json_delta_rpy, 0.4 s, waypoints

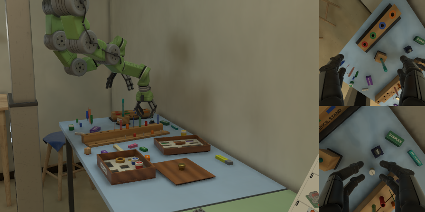R 533 139 78, 16 20 -97, 79 -61 0, 37, tips 18 -26 147, 18 26 147, -18 26 147, -18 -26 147. L 437 329 208, 0 0 -100, 68 -73 0, 126, tips 18 74 147, 18 -74 147, -18 -74 147, -18 74 147. Base. Camera -186 -1762 572, 38 90 -21, 92 -39 1

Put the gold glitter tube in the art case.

{"right": {"position": {"x": -0.1, "y": -1.9, "z": -41.6}, "rotation": {"roll": 0.0, "pitch": -0.1, "yaw": 0.0}, "thumb": {"thumb_x": 0.0, "thumb_y": 0.5, "thumb_z": 0.0}, "index": {"index_x": 0.0, "index_y": 0.1, "index_z": -0.1}, "middle": {"middle_x": 0.0, "middle_y": -0.3, "middle_z": 0.1}, "ring": {"ring_x": 0.0, "ring_y": 0.2, "ring_z": 0.3}}, "left": {"position": {"x": 0.0, "y": 0.1, "z": -0.1}, "rotation": {"roll": 0.1, "pitch": 0.0, "yaw": 0.0}}, "base": {"forward": 0.0, "left": -0.2, "turn_left": 0.0}}
